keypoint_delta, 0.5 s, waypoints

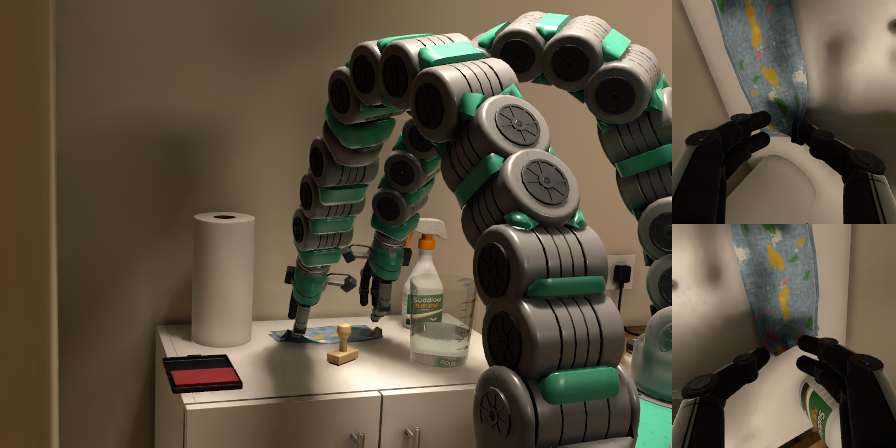R 90 425 1552, -13 91 39, -21 -41 89, 26, tips 0 -23 146, 12 21 147, -12 20 147. L -49 450 1508, -16 84 51, -1 52 -86, 26, tips 0 23 146, 12 -21 147, -12 -21 146. Camera 492, 1 17 99, 100 -5 0

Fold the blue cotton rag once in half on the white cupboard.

R557382518518506446519530444t500501500i500500500m500501500 L474487564497509466496516480t500500500i500499500m500500500
